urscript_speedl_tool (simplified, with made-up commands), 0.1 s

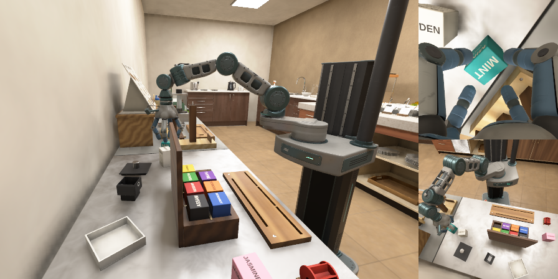R -200 273 959, 0 100 -1, 5 1 100, 65, tips 0 -42 158, 42 0 158, 0 42 158, -42 0 158. Camera 376, 1 28 96, 100 -2 0

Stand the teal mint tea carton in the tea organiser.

speedl(in_tool([0.000, -0.001, 0.000, 0.00, 0.00, 0.00]), a=5)
rq_move(151)
set_thumb([0.000, 0.000, 0.000])
set_index([0.000, 0.000, 0.000])
set_middle([0.000, 0.000, 0.000])
set_ring([0.000, 0.000, 0.000])
